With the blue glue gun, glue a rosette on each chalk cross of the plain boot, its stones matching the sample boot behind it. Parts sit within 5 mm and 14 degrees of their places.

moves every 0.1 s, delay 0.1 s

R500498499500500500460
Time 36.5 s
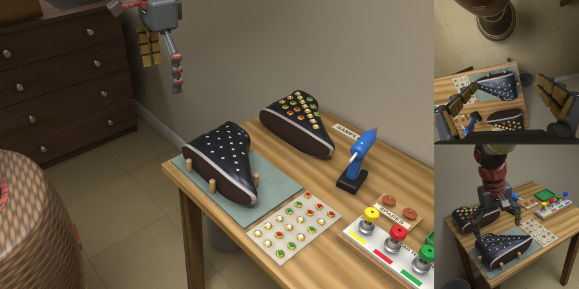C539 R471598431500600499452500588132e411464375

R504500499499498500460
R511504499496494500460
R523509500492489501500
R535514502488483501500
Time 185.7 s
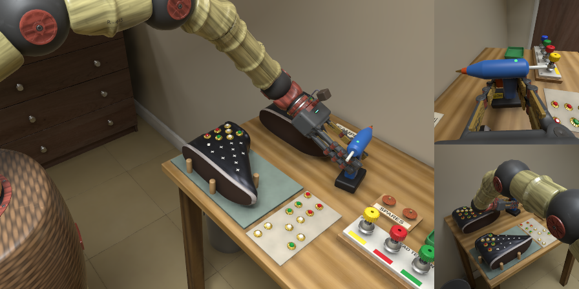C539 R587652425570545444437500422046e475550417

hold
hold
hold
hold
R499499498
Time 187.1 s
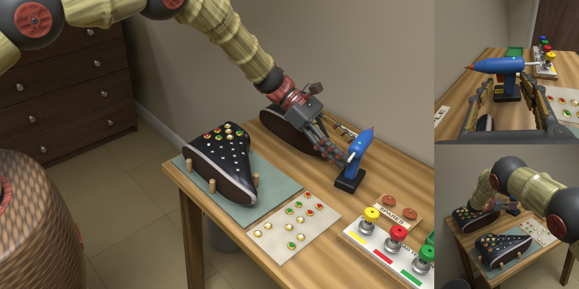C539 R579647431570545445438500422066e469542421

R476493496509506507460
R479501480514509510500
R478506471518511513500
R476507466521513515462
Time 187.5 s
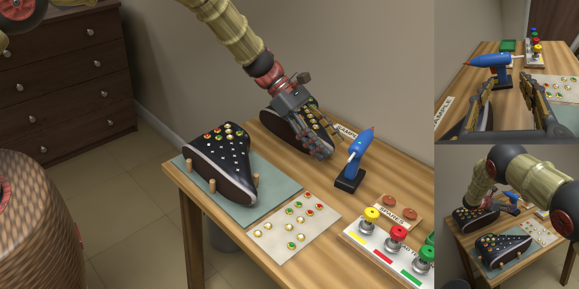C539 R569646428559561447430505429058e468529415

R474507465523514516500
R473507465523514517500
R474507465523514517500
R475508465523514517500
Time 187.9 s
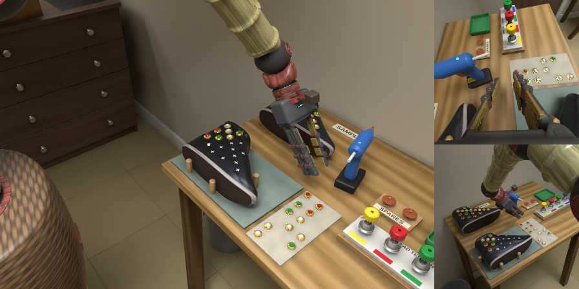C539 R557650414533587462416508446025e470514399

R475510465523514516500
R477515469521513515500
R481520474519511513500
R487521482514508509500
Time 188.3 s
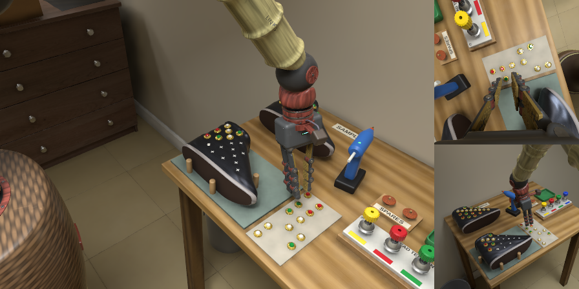C539 R546656401507599489406503466024e475510383

R493517489508505505500
R496510495504502503500
R497505499
R499500500
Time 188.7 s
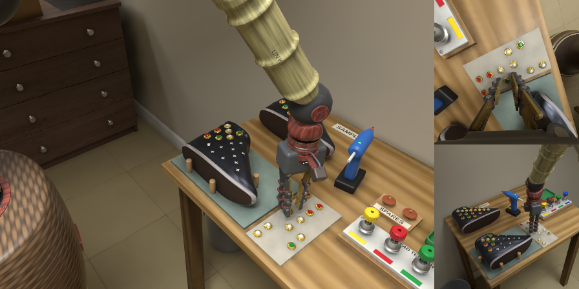C539 R544663397500600500404500472024e478513379

hold
hold
hold
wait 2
R498498501
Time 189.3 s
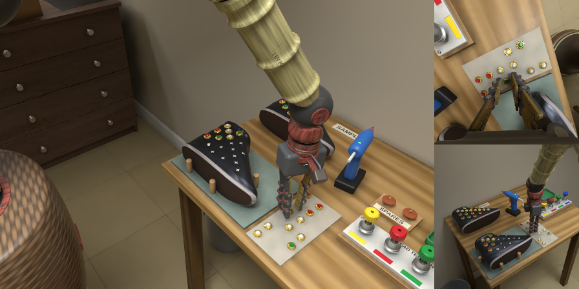C539 R544663397500600500404500472024e478513379

hold
hold
hold
R499503500
R499507500
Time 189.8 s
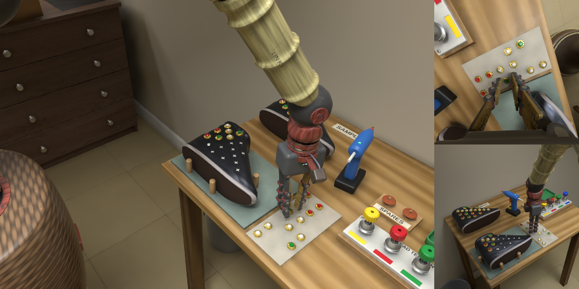C539 R544663397500600500404500472024e478514379

R499507500
R499504500500500499491
R499502500
R499501500
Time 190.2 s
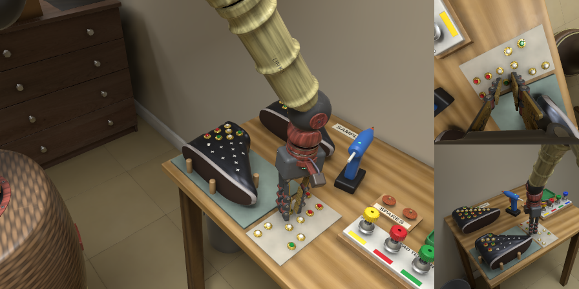C539 R543667397500600500404500472024e479515379

R499499500
Re507504502
hold
hold
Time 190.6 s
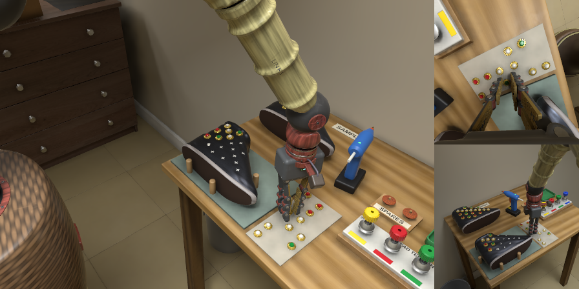C539 R544667397500600500404500472019e480515379

hold
hold
R499489500
R499477500
R498460500
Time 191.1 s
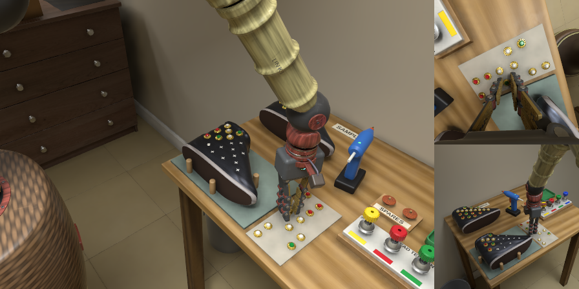C539 R544664397500600500404500472019e478512379

R495449501499501500500
R488443509499502499500
R479447518499501499500
R466461528499501499500
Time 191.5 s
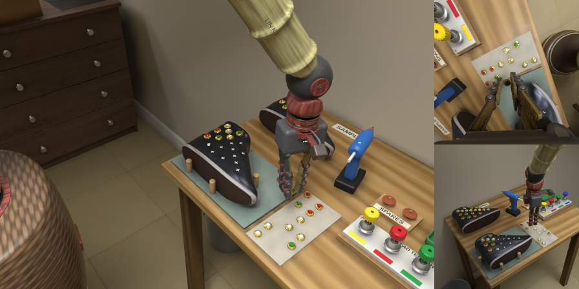C539 R540643400502600499404502474019e466496379

R455476536499501499500
R449490540499501499500
R447497542499501499500
R446500542500501499500
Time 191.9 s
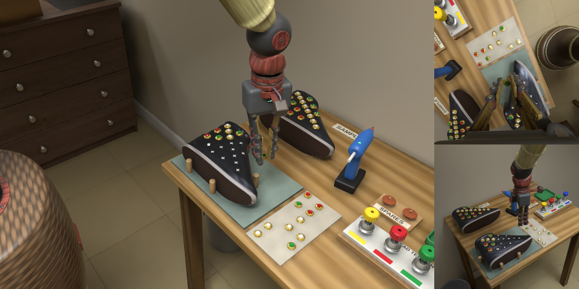C539 R521634415505600497403504475019e452487387

R447501541500501499500
R452506536500501500500
R460511530500501500500
R474514520
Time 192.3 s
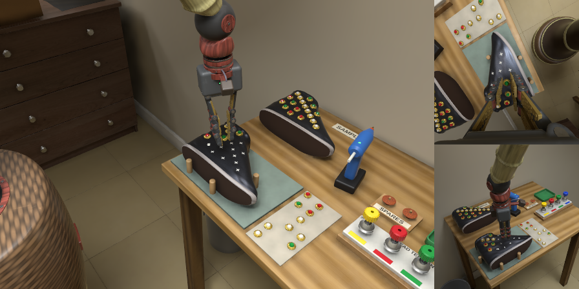C539 R500636433507600495403506477019e442486397

R486514510
R494509503
R498504500
hold
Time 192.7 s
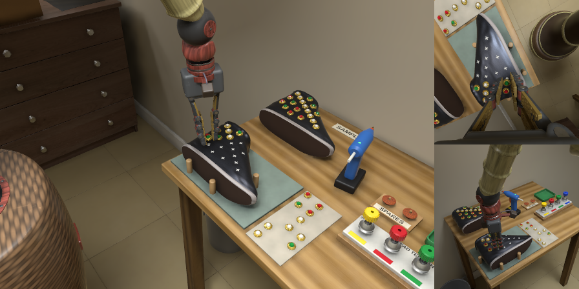C539 R494642438507600496403506477019e442488400

hold
hold
hold
R500499498
R501499497
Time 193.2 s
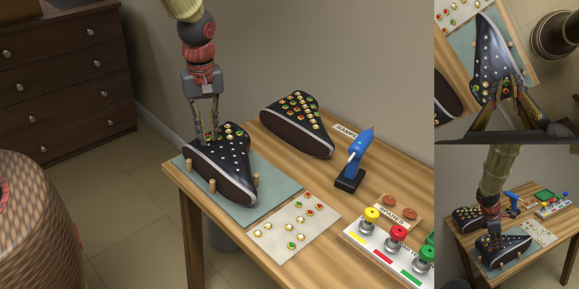C539 R494642438507600496403506477019e442488400

hold
hold
hold
R500502498
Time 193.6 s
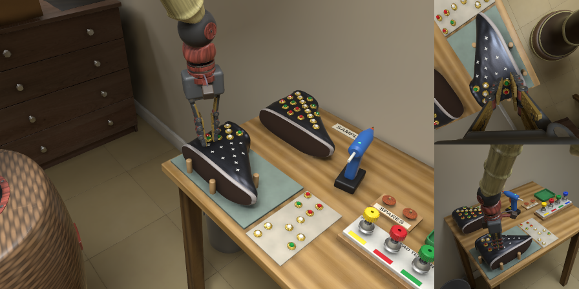C539 R495642437507600496403506477019e443488400

R500506497
R500507498
R501505499501500500510
R500502499501500500504
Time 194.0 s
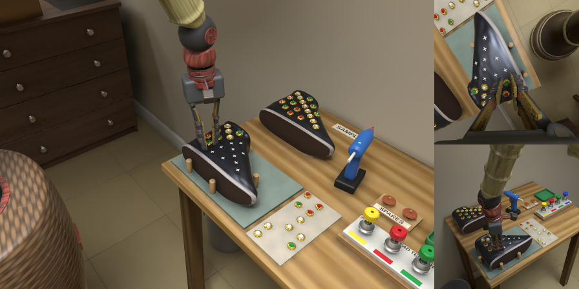C539 R495645437507600496403506477019e444490401

R500500498
hold
hold
hold
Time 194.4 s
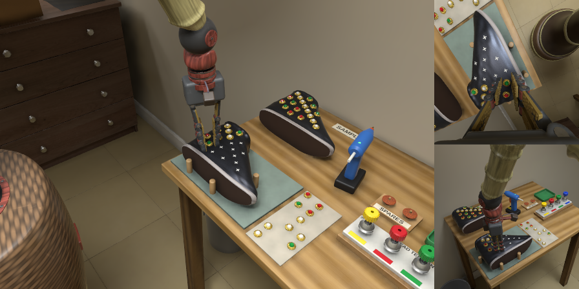C539 R495646437507600497403506477023e444490401

hold
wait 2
R499490499
R499481500499500499540
R506477500497499498540
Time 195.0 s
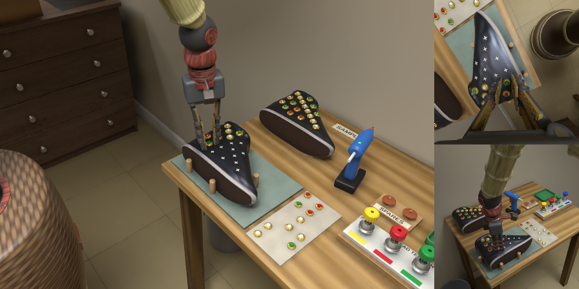C539 R495642437507600496403506477023e442488400

R515481499494497497540
R531489500490494495540
R545496501486491492540
R556500501482489489540
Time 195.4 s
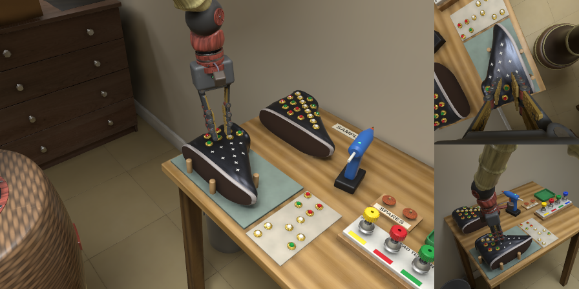C539 R508637437515597483406509467030e445491404

R561500500480488488540
R562499500480487487534
R563498500480487487500
R563499500479487486500
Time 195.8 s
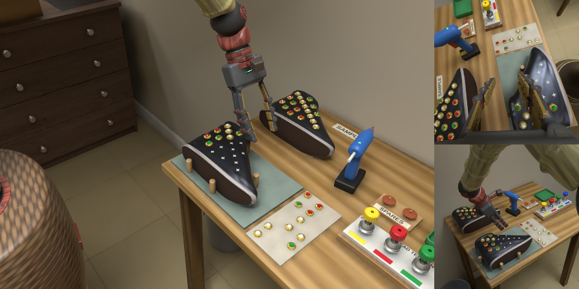C539 R535638438536584460416511448063e454506414

R563500500479487486500
R563502499480486486500
R561504497480486487500
R553510493482488488500
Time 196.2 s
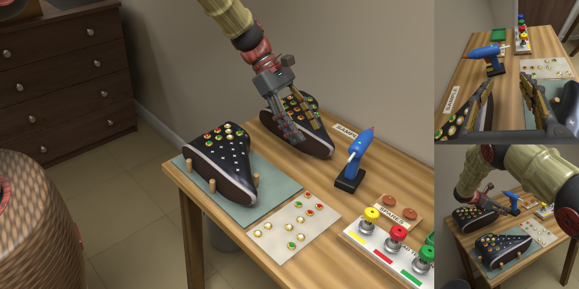C539 R563639437558561446429505430072e463526421

R543514490486490490500
R528513489490493493500
R515510491495495495500
R506505495498497497500
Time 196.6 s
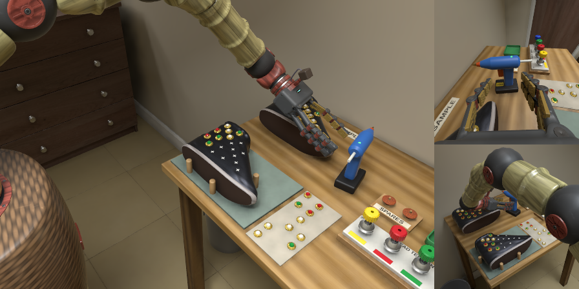C539 R576645434569547444437500422072e469541422

Re506510504
hold
R499500498
R500500497
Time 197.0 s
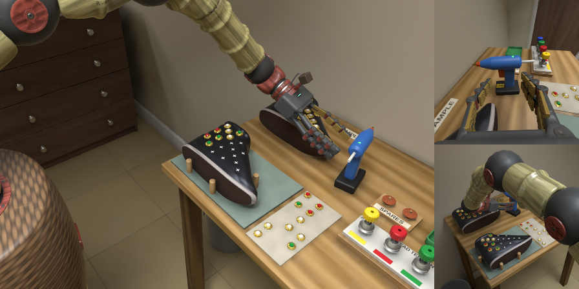C539 R577645434570545445438500422072e469541422

R505502492500499500500
R511506486500497500500
R516510482500497500500
R518511482500498500471
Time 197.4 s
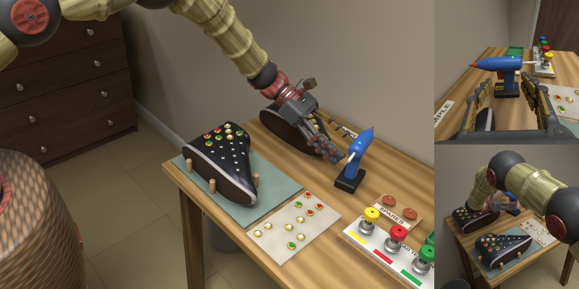C539 R581648429571545446440500420072e472543419

R517510485
R513507489
R507502494
R501499497
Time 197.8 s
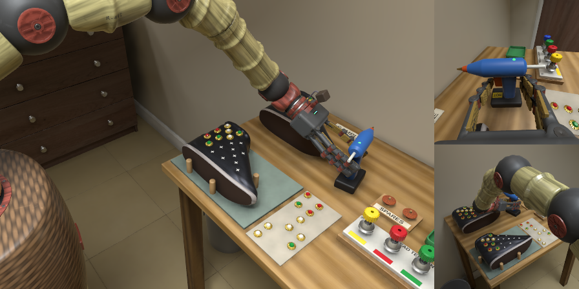C539 R587653424572545447441500420058e475547417

hold
hold
hold
hold
R498490498499499501496
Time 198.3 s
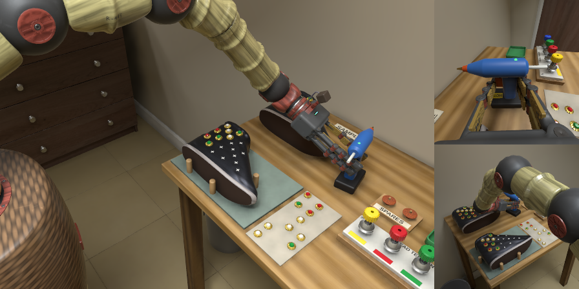C539 R587652424572545447441500419047e475547417

R495479498498499502500
R490464499495499504500
R481455499490498507500
R468457498485497510500
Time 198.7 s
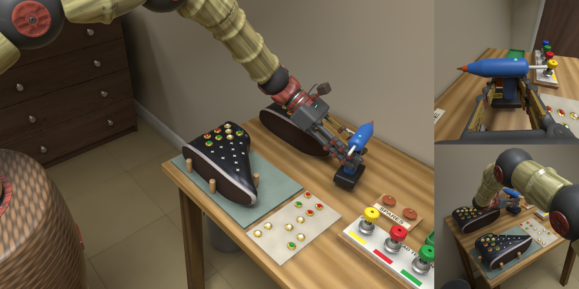C539 R584642424571546446443492418046e472535416

R455465497480497513500
R447476497477496515500
R444483497476496516500
R442487496476496517500
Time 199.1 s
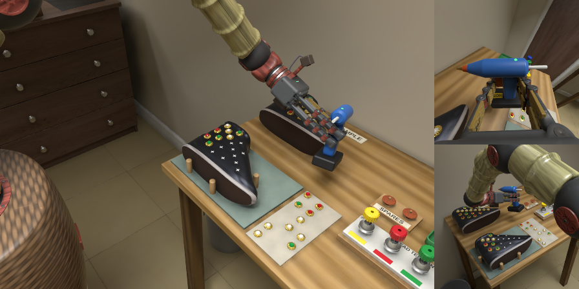C539 R564629424566542438454457422046e462523420

R441487496476496517500
R441487496476496517500
R440489497477496516500
R438493497477496516500
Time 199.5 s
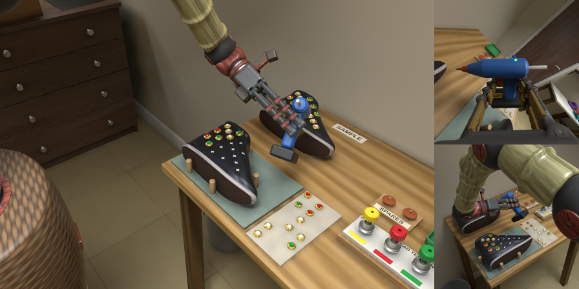C539 R539624423561535429474424441046e451516426

R437496496477496516500
R442500496480496514500
R451502497485497511500
R465504497489499507500
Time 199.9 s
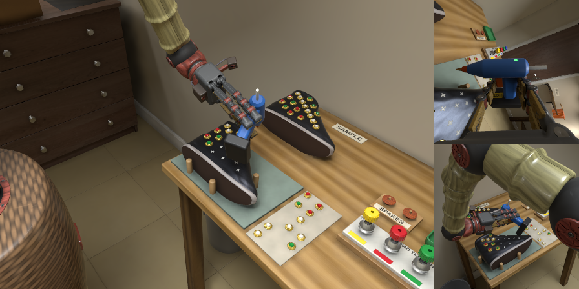C539 R513624423560526424496406466046e441515433

R478503498493500504500
R489503498
R496502498499500501500
hold
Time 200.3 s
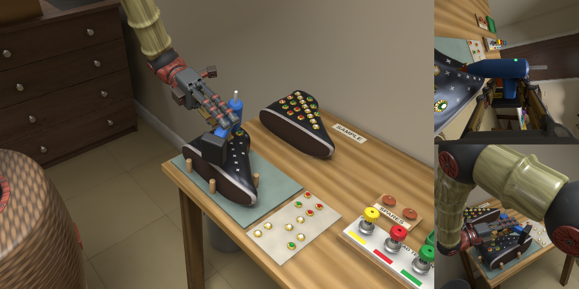C539 R505626423559522422502404474046e438517435

hold
hold
R499502497
R498506496500500500490
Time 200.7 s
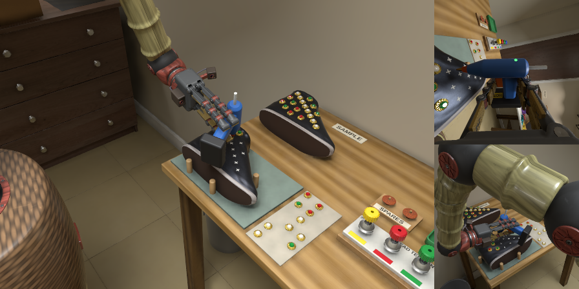C539 R505627423559523422502404473046e438518435

hold
hold
R499498498
hold
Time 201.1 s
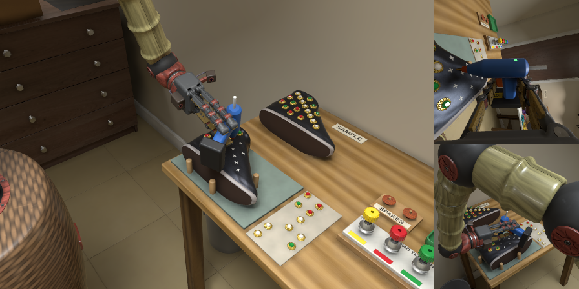C539 R505628422559523422502404473042e439519436

R499498498499500500490
R500498499499500500490
R500498499500500500490
R500498499500500500490
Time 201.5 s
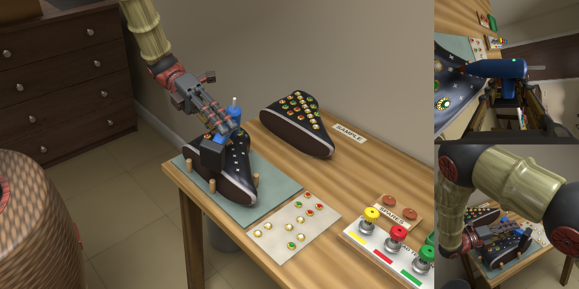C539 R505628422559522422502404474038e439519436

R499498498500500500490
hold
R499498499500500500510
R500497499500500500505
R500496499
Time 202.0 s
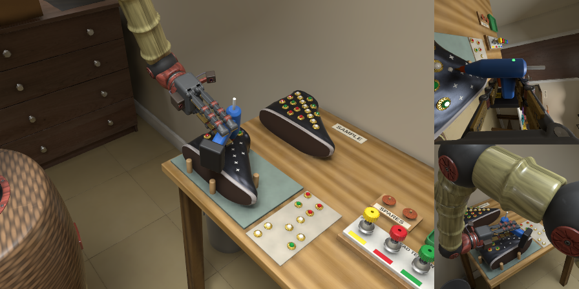C539 R505628422559522422502404474038e439519436

R500493499
R499491498
R499488498
R502486499
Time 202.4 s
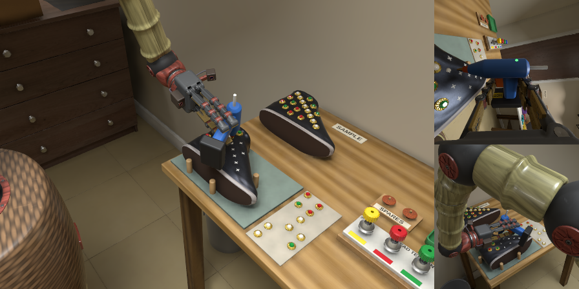C539 R505626422559523422502404473047e438516435

R516488500504501497500
R532492500509503493500
R550496501514504489500
R562499502519505486500
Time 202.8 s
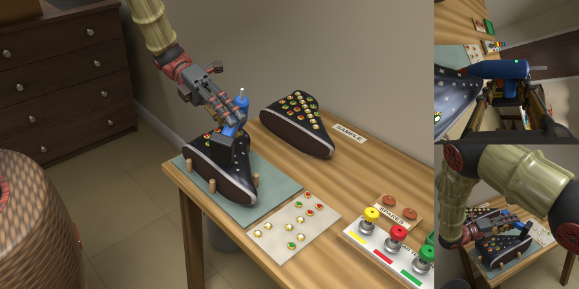C539 R514623422558525423494407465046e444515430

R565503502522505484500
R565506502524505482500
R563508502525505481500
R563509502525505481500
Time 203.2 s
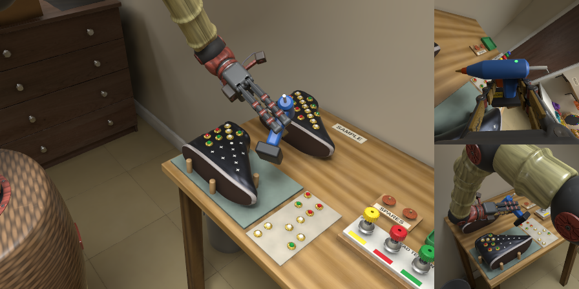C539 R543625423559536427468428438046e457520424

R562511502525505481500
R561512503525505481500
R559516503524505482500
R553523502523505483500
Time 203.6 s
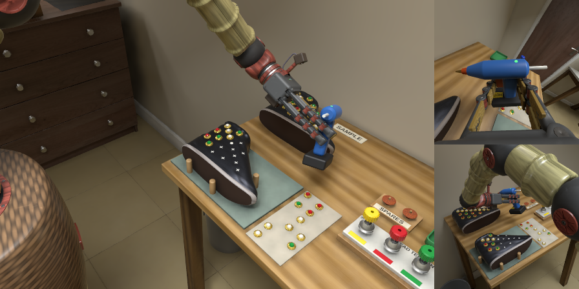C539 R571631424564543436446466423046e468531418

R539535501519504485500
R525542501514502489500
R511536501508500493500
R503524500504500497520
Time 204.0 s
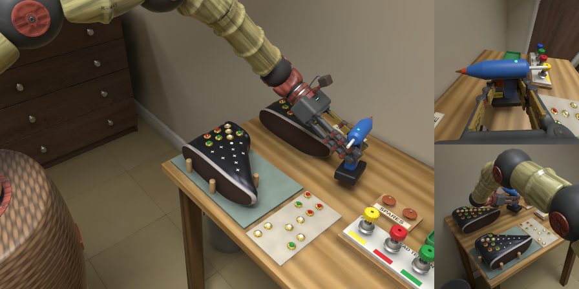C539 R587648424569545443437497422046e475547417

R499510500
R499502499
Re504505502
hold
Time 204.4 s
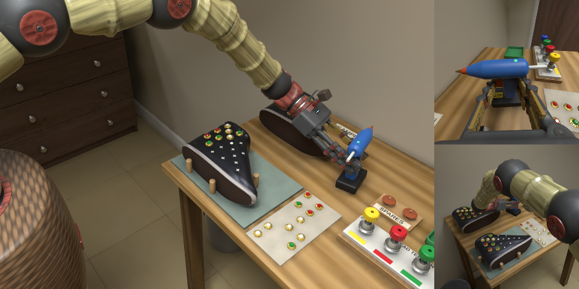C539 R587652425569545444437500422049e475550417

hold
R499498499
hold
hold
